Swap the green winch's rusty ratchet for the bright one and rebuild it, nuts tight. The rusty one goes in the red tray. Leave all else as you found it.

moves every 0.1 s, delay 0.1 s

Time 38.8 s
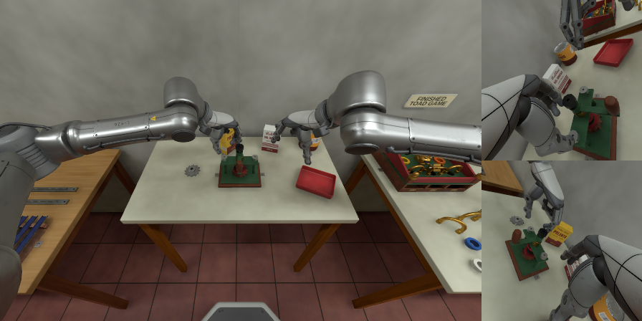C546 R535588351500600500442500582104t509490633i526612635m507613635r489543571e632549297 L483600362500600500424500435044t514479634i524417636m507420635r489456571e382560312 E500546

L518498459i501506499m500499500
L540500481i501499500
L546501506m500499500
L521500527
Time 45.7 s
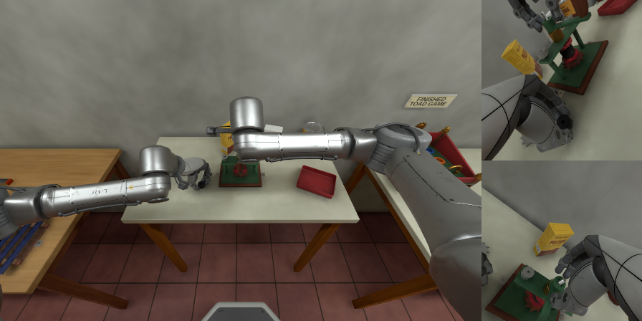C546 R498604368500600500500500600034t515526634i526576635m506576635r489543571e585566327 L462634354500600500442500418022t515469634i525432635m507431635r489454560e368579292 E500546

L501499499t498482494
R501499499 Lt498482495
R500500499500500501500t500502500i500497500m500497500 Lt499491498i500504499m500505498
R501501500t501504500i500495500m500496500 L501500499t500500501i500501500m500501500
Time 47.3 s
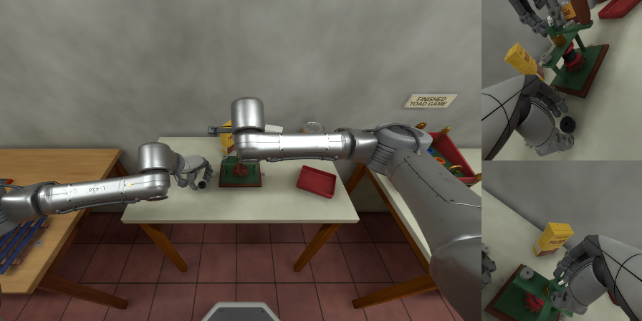C546 R498605368500600500500500600019t515530633i526566635m507565635r489543571e586566327 L462630353500600500442500418037t514476634i526423635m507422635r489456570e368577293 E500546

Rt501514497i499492498m500493497r500500497 Lr500500501
Rt501513497r500500497
Rt500513497i498492498r500500497
R501495499t500513496r500500497 L501493499500502500500t500498500i500503500m500503500e499492503
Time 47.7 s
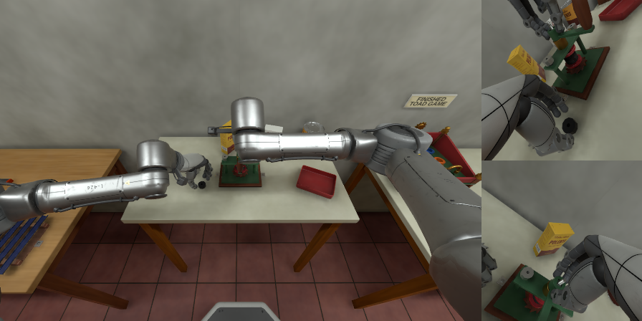C546 R498605368500600500500500600017t516532634i526565635m507564635r489544567e586566327 L462629353500600500442500418037t514476634i526423635m507422635r489456571e368577293 E500546

R501489499t500513496r500501497 L502483500500505500500i500502500m500502500e498483506
R501480499t501514496i499491497m499493497r500501497 L506471502500507500500t501490498i499505499m500505498r500500498e499477510
R501471499t501517495i499491497m499492497r500501497 L511461505500508500500t500499500i500501500m500501500r500500501e503472516
R507473497500496500500t501520494i498490496m499492496 L517458510500508500500t500497500i500502500m500502500r500501500e510472522
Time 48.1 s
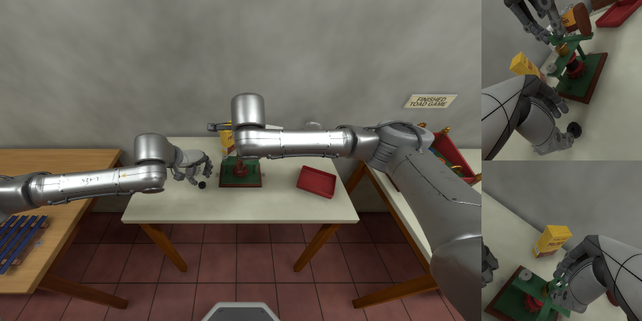C546 R498600368500600500500500600017t515531634i526564635m507564635r489544563e586562328 L464621354501600500436500423028t515471633i525427635m507426634r489456570e368568297 E500546

R516484493500488500500t501521493i498490496m500491496r500501498 L524459514500507500500t500492498i500505499m500505499r500500498e517474527
R525499489499483500500t501522493i498488496m500490496 L531465518500507500500t500502500i500499500m499500500r500500501
R532510487499482500500t501522493r500502499 L536473521500508500500t499504501m500498500r500500501
R534516486500482501500t501522493e547505474 L534488520500508500500m500496501
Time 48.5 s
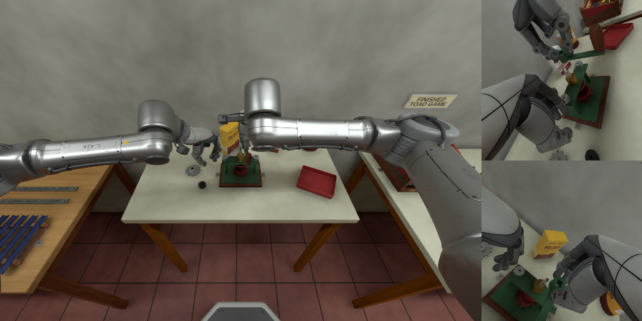C546 R505595365500600500482500598016t515531634i526563635m507563635r489545561e600561323 L475605361501600500428500431024t516469633i525428635m506428634r489457571e377558309 E500546

R533519486500482501500t501522493 L527506516501507500500
R531521486500482500500t501523493 L516517509501505500500
R529524486499482500500t501523493m499491496 L506517503
R528526487499482500500t501523493 L500513499500501500500
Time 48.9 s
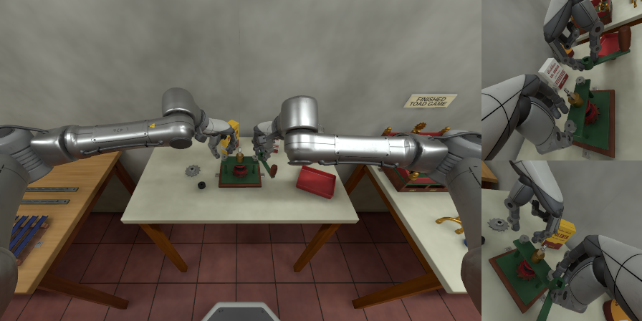C546 R519605359500600500456499590016t515531634i526563635m507563635r489547560e618563309 L484608368500600500422500438032t515473634i526426635m507425635r489457571e384561314 E500546

R526528488500482500500t501523493 L499509498
R524530490500482500500t501522493 L500505499
R521533491499482500500t501522493
R515533493499482500500t501522493
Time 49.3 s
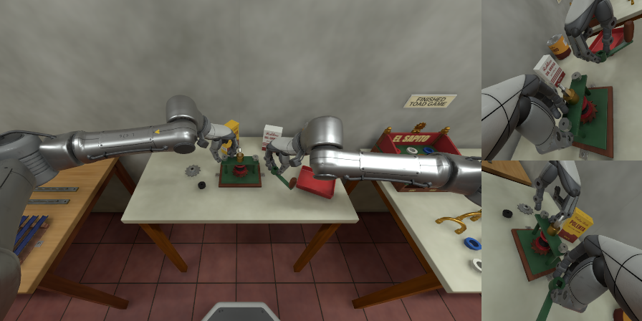C546 R530618355500600500433500574016t515531634i526563635m506563635r489547560e629565298 L484612368500600500421500438032t515474634i526426635m507425635r489457571e384563314 E500546

R509529495500482500500t501522493 L499500499
R504523497500486500500t501522493
R501517498t501522493
R500511499t501522493
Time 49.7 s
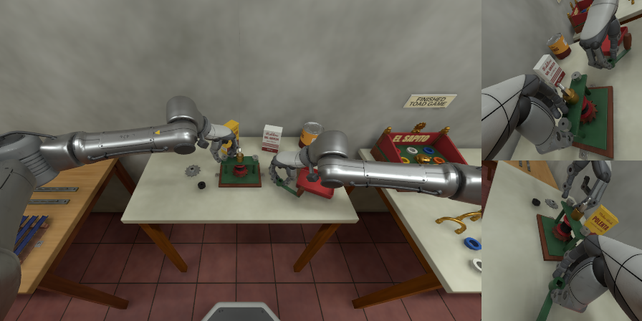C546 R533630354499600500418499557016t515531634i526563635m506563635r489547560e630567296 L484612368500600500421500438032t515474634i526426635m507425635r489457571e384563314 E500546

R499506499t501522493
R499503499t501522493
Rt500522493i497487495
Rt500521493m500491496
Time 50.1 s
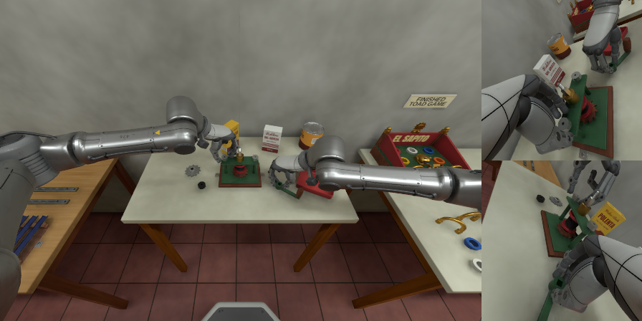C546 R533633353499600500418500557015t516532634i526564635m506563635r489547560e630568296 L484612368500600500421500438032t515474634i526426635m507425635r489457571e384563314 E500546

Rt500521493
R500499499500499500500t500521493
Rt500521493
Rt500521493
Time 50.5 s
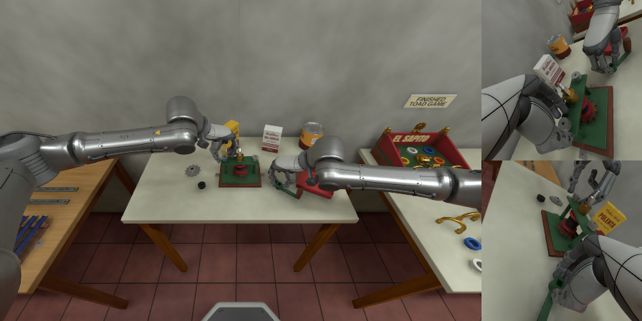C546 R533633354499600499417500557015t516532634i526564635m507563635r489547560e630568296 L484612368500600500421500438032t515474634i526426635m507425635r489457571e384563314 E500546

Rt500521493
Rt500521493
Rt500521493
R499500499t500521493 L499499499
Rt500521493
Rt500521493 L499499499
R499499499t500521493m500491496
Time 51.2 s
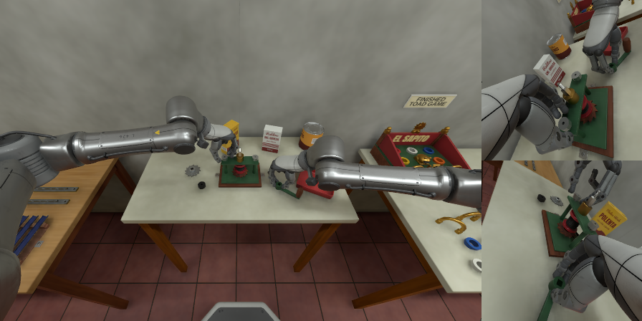C546 R533633353500600499417500556015t516532634i526564635m507563635r489547560e630568296 L484612368500600500421500438032t515474634i526426635m507425635r489457571e384563314 E500546

Rt499521493
Rt499516495i498490496m500493497
R500500499t500505499i499496499m500498499
Rt500499500i500501500m499500500
R500500499m499500500
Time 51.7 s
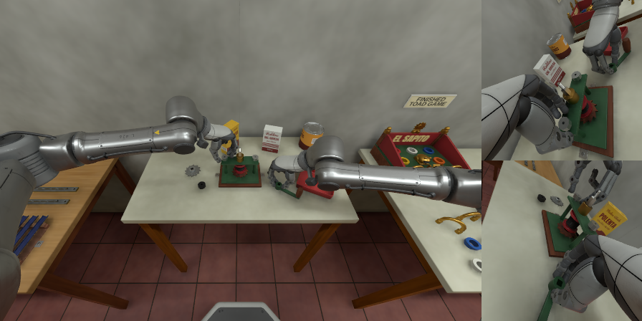C546 R533633354499600499417500556018t515531634i526566636m507565636r489547560e630568296 L484612368500600500421500438032t515474634i526426635m507425635r489457571e384563314 E500546

Rt500499500i500501500m500501500
hold
Rt500497500i500503500m500503500
Rt499493500i500509499m500509499r500499503
R500499499t498490500i499511499m500512499r500499506
R500490499t498491501i499507500m500508500r500499506
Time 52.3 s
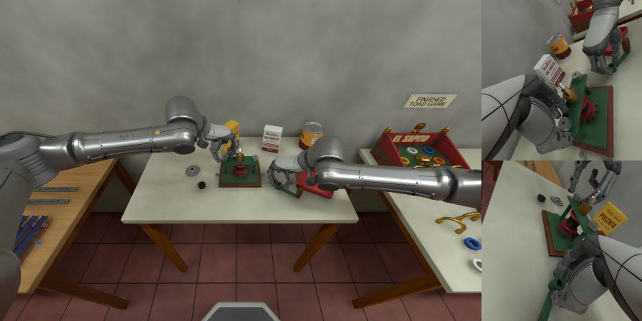C546 R533633354499600499417500556028t515527633i526572635m507571635r489546562e630568296 L484612368500600500421500438032t515474634i526426635m507425635r489457571e384563314 E500546

R500481499500502500500i500502500m500503500r500499506e501486504
R499477499500508500500t500501500r500498505
R498476500500515500500t501504500i500499500m500499500r500498504
R497474501500518500500t501505500
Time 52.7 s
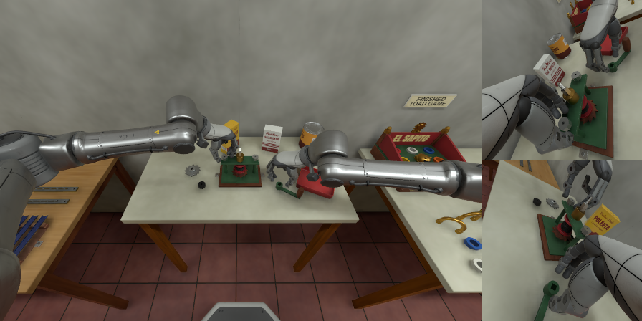C546 R533626354499600499422500563039t514521634i526576635m507576635r489544570e631564296 L484612368500600500421500438032t515474634i526426635m507425635r489457571e384563314 E500546

R494471503500519500500t501504500
R491469505501519500500
R488470507500519500500
R484474509500518499500
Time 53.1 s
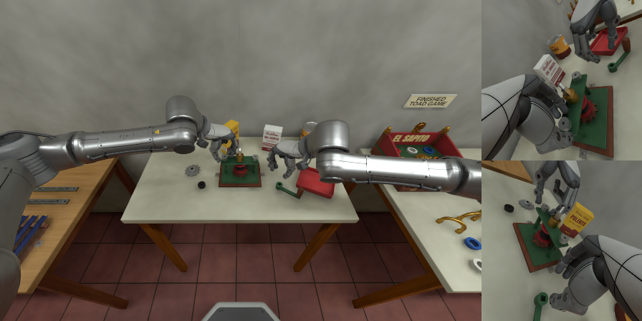C546 R530614356499600500443500583034t514525634i525576635m507576635r489543571e627564301 L484612368500600500421500438032t515474634i526426635m507425635r489457571e384563314 E500546

R480477512500518499500
R477482514500519500500
R475488515500519500500
R474494516500519499500
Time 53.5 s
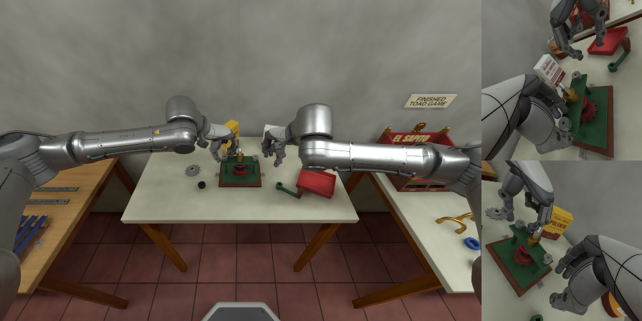C546 R522605361499600499469500595034t514526634i525575635m507576635r489543571e614565313 L484612368500600500421500438032t515474634i526426635m507425635r489457571e384563314 E500546

R474500515500518499500
R479507512501518499500
R486511508501517500500e470510513
R493513503501511500500e484508506
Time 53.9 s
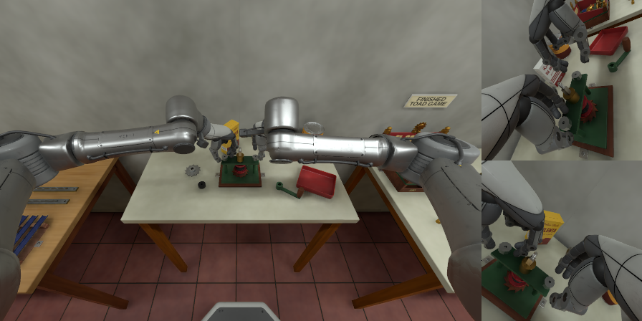C546 R512606368499600499496501600034t514526634i525575635m507576635r489543571e599569321 L484612368500600500421500438032t515474634i526426635m507425635r489457571e384563314 E500546

R499513500
R501511499
R501507499
R500503498
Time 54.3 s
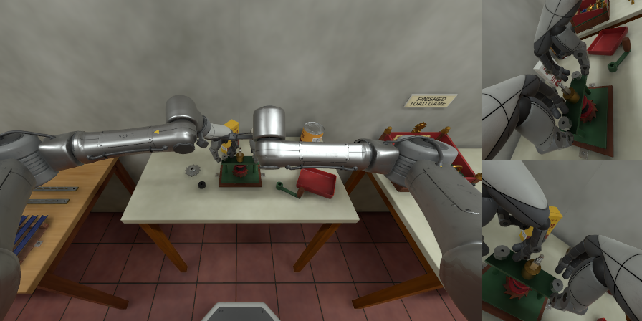C546 R511611368499600500503500600034t514526634i525575635m507576635r489543571e597571321 L484612368500600500421500438032t515474634i526426635m507425635r489457571e384563314 E500546

hold
hold
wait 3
R501499500
hold
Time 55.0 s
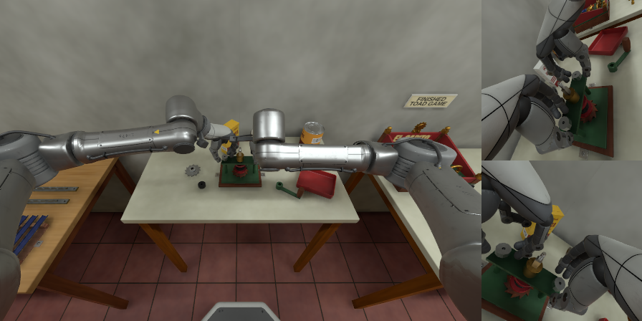C546 R511612368499600500503500600034t514526634i525575635m507576635r489543571e597571321 L484612368500600500421500438032t515474634i526426635m507425635r489457571e384563314 E500546

R501499499
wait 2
R500500499t500501500i500499500m500498500 L500500499t500498500i500501500m500501500
Rt501504500i500496500m500495500 L500501499t501495500i500504500m500505500
R500500499i500496500m500495500 L500501499t501495500
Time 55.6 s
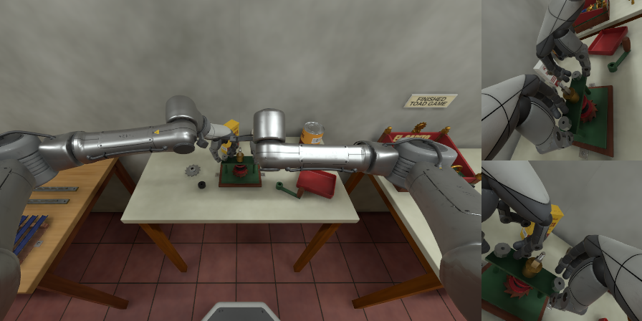C546 R511612368499600500503500600031t515527634i525574635m507574635r489543571e598572321 L484612368500600500421500438029t515472634i526427635m507427635r489457571e384563314 E500546

R500500499t501504500i500495500m500495500 Lt501495500i500504500m500505500
Rt501504500i500495500m500495500 Lt501496500i500504500m500505500
Rt501504500i500495500m500495500 Li500504500m500505500
Rt501504500i500495500m500495500 Lt500499500i500504500m500505500
